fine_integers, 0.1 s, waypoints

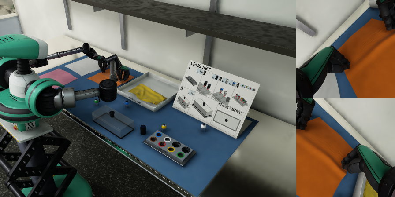R 655 -83 26, -1 4 -100, 98 17 -1, 0, tips 14 40 125, 22 50 126, 4 51 125, -12 52 122, -27 54 109. L 655 111 25, -2 -3 -100, -98 17 2, 0, tips 14 -42 125, 22 -50 126, 4 -49 126, -13 -48 122, -28 -50 109. Base. Camera -395 -1272 906, 62 55 -55, 66 -75 0
65507,-8259,2640,-19925,-23768,-381,0,1367,3997,12453,2176,5035,12559,421,5136,12514,-1242,5194,12180,-2733,5422,10899,65529,11079,2498,19976,-23768,147,0,1430,-4197,12530,2165,-5028,12563,411,-4903,12592,-1287,-4832,12169,-2790,-5009,10947,0,0,0

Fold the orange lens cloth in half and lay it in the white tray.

64510,-8340,3240,-19904,-23764,-379,576,1453,3704,12406,2176,5735,12559,421,5524,12516,-1243,5586,12181,-2764,5811,10928,64682,11130,2898,20010,-23772,188,0,1529,-4122,12418,2144,-5244,12566,388,-5243,12542,-1286,-5301,12167,-2791,-5520,10946,2,31,-1
